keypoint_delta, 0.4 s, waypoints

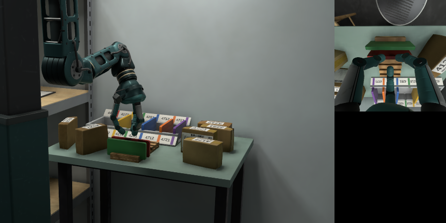R -109 363 1360, 1 100 3, -65 -2 76, 28, tips 0 -22 153, 20 11 152, -20 11 153. Base. Camera 455, 1 22 98, 100 -2 0

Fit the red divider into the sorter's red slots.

R503531504500499489494501495t500500500i500500500m500500500 B500500500
